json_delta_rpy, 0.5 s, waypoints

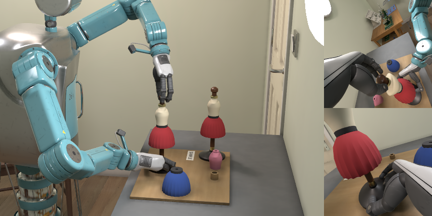R 448 -68 805, 30 81 -50, 94 -34 1, 35, tips 15 12 111, 15 81 112, 6 44 74. L 451 -63 1043, 1 1 -100, -36 93 0, 29, tips 16 -25 124, 24 -69 125, 6 -69 125. Base. Camera 453 -1709 1504, 0 96 -29, 100 0 1

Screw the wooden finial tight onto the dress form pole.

{"right": {"position": {"x": -2.1, "y": 0.4, "z": -5.6}, "rotation": {"roll": 0.0, "pitch": 0.7, "yaw": 0.1}, "grip": 0.34, "thumb": {"thumb_x": -2.3, "thumb_y": 0.7, "thumb_z": 0.2}, "index": {"index_x": -1.0, "index_y": -2.0, "index_z": 0.0}, "middle": {"middle_x": 0.0, "middle_y": 0.0, "middle_z": -0.4}}, "left": {"position": {"x": -0.4, "y": 0.1, "z": 0.0}, "rotation": {"roll": -0.3, "pitch": -0.1, "yaw": 46.0}, "thumb": {"thumb_x": -0.3, "thumb_y": 0.2, "thumb_z": 0.0}, "index": {"index_x": 0.0, "index_y": -0.1, "index_z": 0.0}, "middle": {"middle_x": 0.0, "middle_y": 0.6, "middle_z": 0.0}}, "base": {"forward": -0.1, "left": 0.2, "turn_left": 0.0}}
